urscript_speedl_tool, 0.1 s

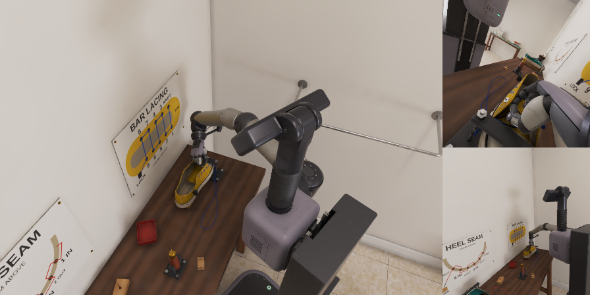R -67 1010 844, 29 89 -34, -37 -22 -90, 0, tips 15 33 90, 16 43 91, 6 38 53, -8 36 47. Base. Camera 1098, 0 73 69, 100 0 0

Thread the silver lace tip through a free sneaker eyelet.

speedl(in_tool([0.019, -0.004, 0.012, 0.19, 0.30, 0.06]), a=5)
rq_move(255)
set_thumb([0.000, 0.000, 0.000])
set_index([0.000, 0.000, 0.000])
set_middle([0.000, 0.000, 0.000])
set_ring([0.000, 0.000, 0.000])
set_base([0.000, 0.000, 0.00])
